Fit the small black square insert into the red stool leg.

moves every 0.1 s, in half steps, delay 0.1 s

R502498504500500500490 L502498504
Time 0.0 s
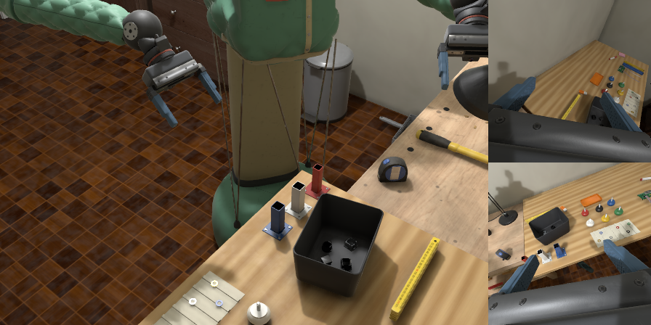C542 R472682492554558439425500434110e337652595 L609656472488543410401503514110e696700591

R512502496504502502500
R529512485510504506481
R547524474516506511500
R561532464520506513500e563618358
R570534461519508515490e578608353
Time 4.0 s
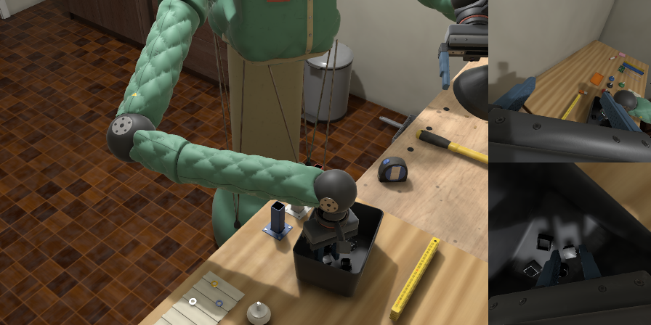C542 R542755449500600500408500461032e430707508 L609656472488543410401503514110e696699591

hold
R498496502
hold
R496494504
hold
R496494502
hold
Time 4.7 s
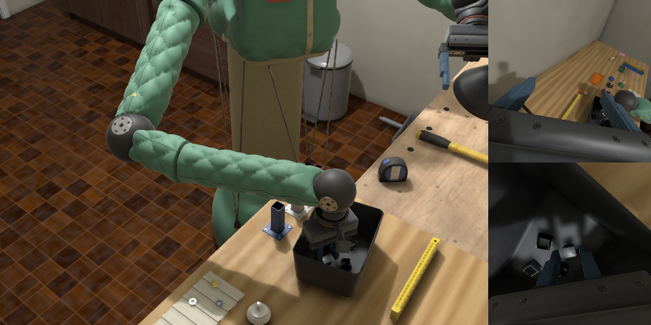C542 R541754450500600500408500461032e429707508 L609656472488543410401503514110e696699591

hold
R500498502500502500500
R500500502
hold
hold
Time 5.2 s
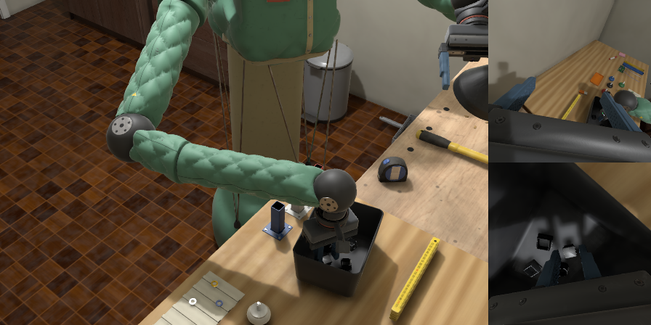C542 R542755450500600500407500462032e429707508 L609656472488543410401503514110e696699591

R498498502500500500468
hold
hold
hold
R498492502
R498474502
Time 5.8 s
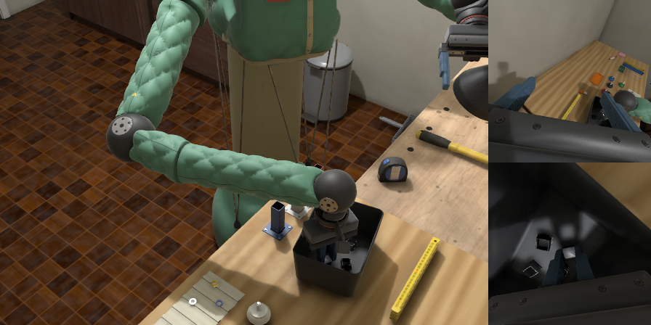C542 R542755450500600500407500462019e429707508 L609656472488543410401503514110e696699591

R498450500
R500420500
R498400502
R498388508500496500500
R497394518500492500500
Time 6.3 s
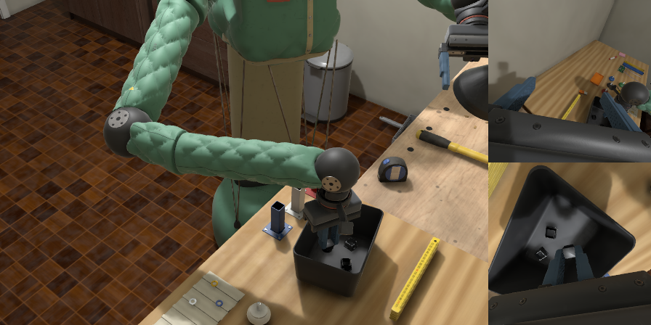C542 R542738450500600500407500462019e429701506 L609656472488543410401503514110e696699591

R498418546500486500500e493442486
R499446576500480500500e480452493
R496472600500478500500
R498490608502478500500
R498498610502478500500e480492505
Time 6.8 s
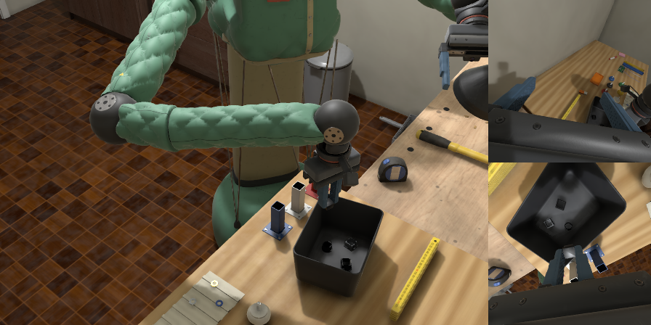C542 R542722466500600499414499449019e424690505 L610656472488543410401503514110e696699591

R498500610502478500500e480474501
R498498612502478500500e484482501
R500500612502478500500
R500504610502478500500
R498514606502478500500
